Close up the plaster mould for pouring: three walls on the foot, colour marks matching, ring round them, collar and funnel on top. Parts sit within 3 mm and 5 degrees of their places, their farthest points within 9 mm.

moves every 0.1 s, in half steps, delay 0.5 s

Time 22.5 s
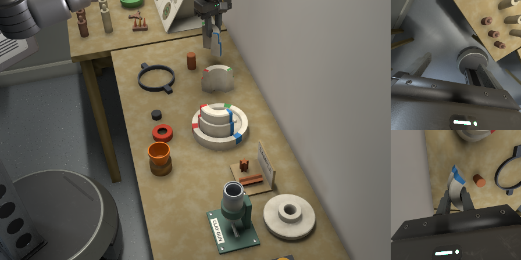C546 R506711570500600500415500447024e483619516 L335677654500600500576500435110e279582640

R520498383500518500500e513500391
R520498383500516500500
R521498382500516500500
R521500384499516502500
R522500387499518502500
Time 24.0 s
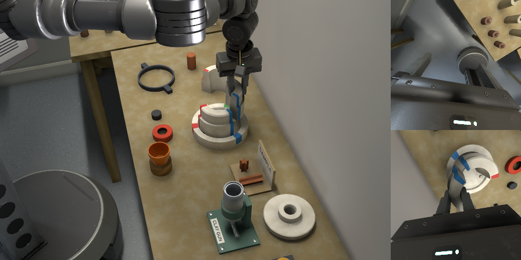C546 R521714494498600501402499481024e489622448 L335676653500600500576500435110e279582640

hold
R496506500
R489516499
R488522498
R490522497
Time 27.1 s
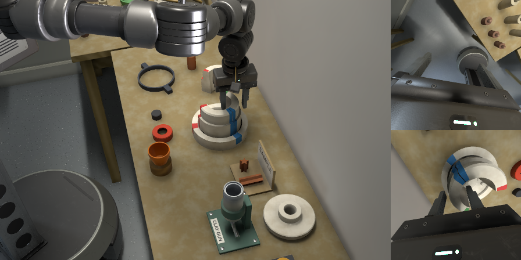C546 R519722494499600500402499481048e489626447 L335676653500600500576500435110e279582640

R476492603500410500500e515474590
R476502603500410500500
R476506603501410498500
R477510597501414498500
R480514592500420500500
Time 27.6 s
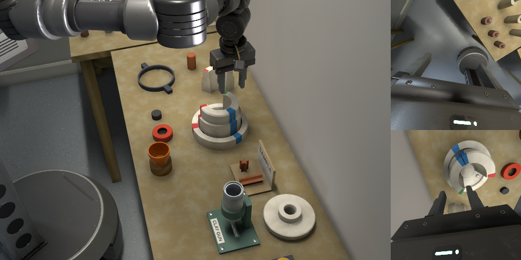C546 R516709504499600500413499450048e491620456 L335676653500600500576500435110e279582640

R484528576500434500500
R488536557502450501500
R492540532502470501500
R498532512e499510518
R501518498
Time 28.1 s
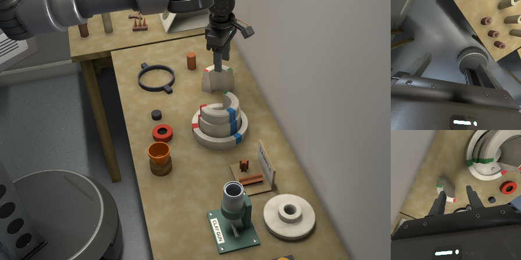C546 R510711530500600500473500404048e492617479 L335676653500600500576500435110e279582640

hold
hold
hold
R500500500
R500508500
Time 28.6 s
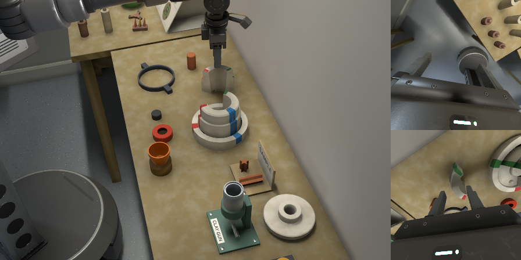C546 R508719540500600500504500400048e492620489 L335676653500600500576500435110e279582640

R500518500
R500530500
R500538500
R500540500501500498500
R500536500
R500526500
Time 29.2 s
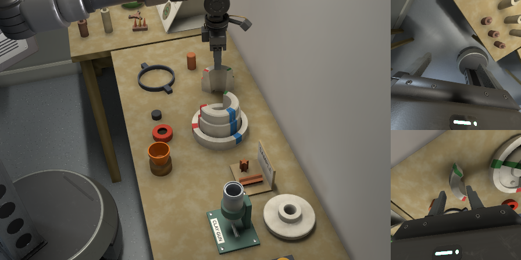C546 R508720540500600500504500400048e492621489 L335676653500600500576500435110e279582640

hold
hold
hold
R500500500500500500460
R500500500500500500460
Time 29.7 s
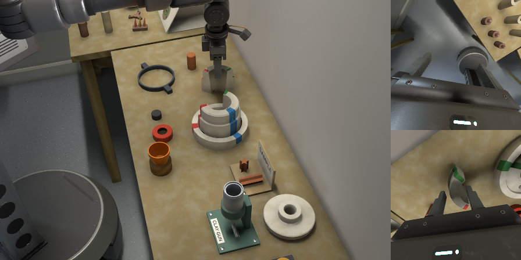C546 R508729540500600500504500400048e492627490 L335676653500600500576500435110e279582640

R500500500500500500460
R500500500500500500465
hold
R500500500
hold
hold
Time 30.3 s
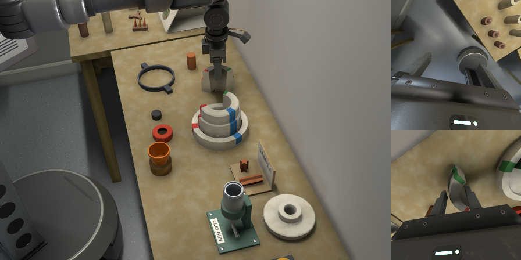C546 R508730540500600500504500400025e492627490 L335676653500600500576500435110e279582640

R500488500
R500472500
R500448500
R499428497
R496410486500494500500
R491404470498486499500e496438457
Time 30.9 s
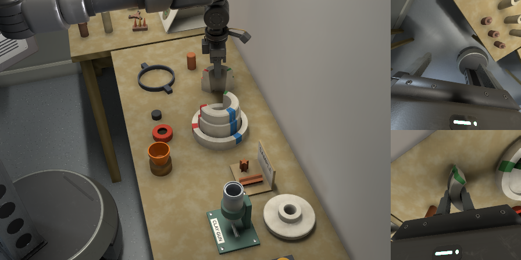C546 R508729540500600500504500400024e492627490 L335676653500600500576500435110e279582640

R488412446498472499500e495442438
R485424426499462502500e494456415
R480442410499456502500e491470402
R480454403499452502500e487480398
R479466400500450500500e483492396
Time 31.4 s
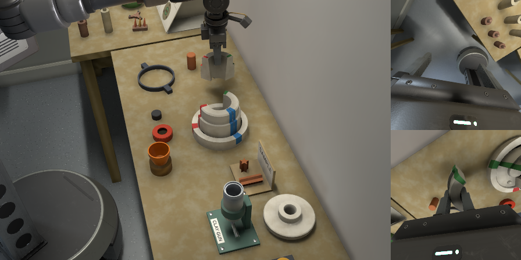C546 R507712537501600500508500400024e492616484 L335677654500600500576500435110e279582640

R479480405500450500500e481504404
R481506417498458499500
R486532433497466501500
R491552457499478502500
R495562479
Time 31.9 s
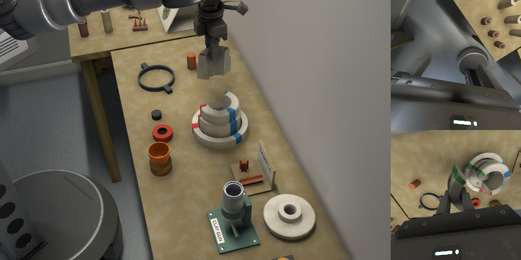C546 R503697516500600501544500410024e489609460 L335676653500600500576500435110e279582640

R499564493500496500500
R500560500e507532504
R500548500e505530503
R498536499e504526502
R500518500
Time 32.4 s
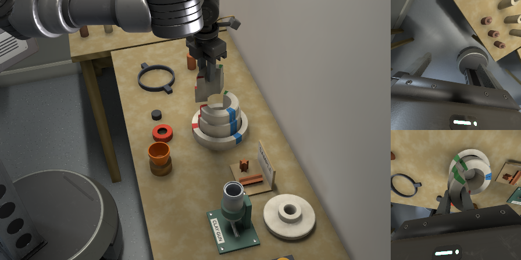C546 R500706501500600500566500425024e487616446 L335676653500600500576500435110e279582640

hold
hold
hold
hold
R502506496
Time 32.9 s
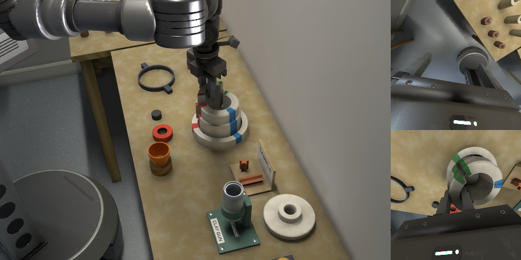C546 R500717501500600500566500425024e489622448 L335676653500600500576500435110e279582640

R504516493
R506522489e499520493
R505522491e499522493
R503518495
R503514499
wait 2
